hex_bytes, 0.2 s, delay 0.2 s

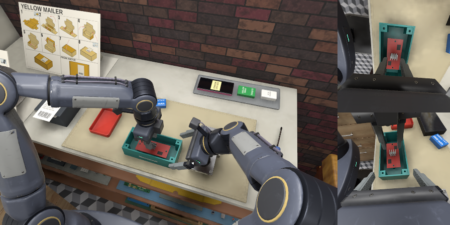R 6 673 366, -68 69 23, 32 0 95, 110. L -86 657 397, 0 100 0, 32 0 95, 36. Base. Camera 1542, -3 79 61, 100 4 0

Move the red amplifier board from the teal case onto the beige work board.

8008008008008008000007FC7FC8B3800800800ACB800800800
